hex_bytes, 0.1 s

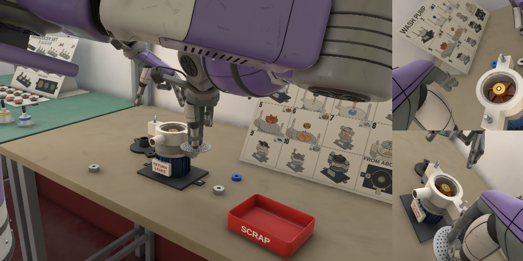R 5 269 698, 0 100 0, 4 0 100, 6, tips 15 35 124, 24 54 125, 6 57 126, -10 43 57. L -90 238 891, 0 100 1, -99 0 -14, 96, tips 15 12 123, 24 -106 124, 7 -106 125, -10 -40 66. Base. Camera 416, 1 33 94, 100 -3 0

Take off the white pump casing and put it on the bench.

7E77C49277FA8007B5FFF8008008008008008008008008008008008008DF7B18318037FB7B8000800800800800800800800800800800800800800800800
